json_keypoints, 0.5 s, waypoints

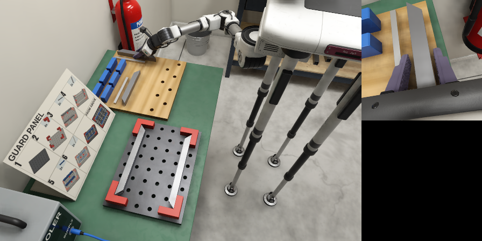R 827 -52 42, 74 3 -67, 3 -100 0, 37. Base. Camera 280 952 999, 16 -55 -82, -96 -29 0
{"arm": {"points": [737.7, -55.5, 122.3, 826.1, -23.7, 42.5, 828.0, -80.6, 42.2]}, "base": [0.0, 0.0, 0.000]}

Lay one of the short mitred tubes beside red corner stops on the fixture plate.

{"arm": {"points": [737.6, -55.5, 122.5, 826.6, -42.1, 42.5, 827.3, -62.1, 42.4]}, "base": [-0.1, 0.1, 0.000]}
